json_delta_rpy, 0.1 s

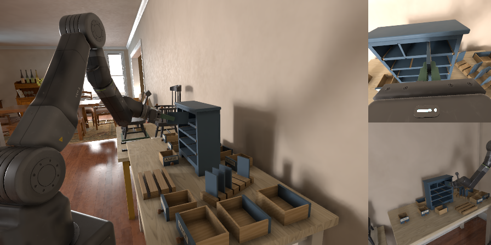R 104 642 1063, 71 62 -34, 66 -75 0, 7. Base. Camera 533 -231 1252, -38 90 -21, 93 38 -4

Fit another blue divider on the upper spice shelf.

{"arm": {"position": {"x": 1.9, "y": 1.6, "z": 0.9}, "grip": 0.00}}
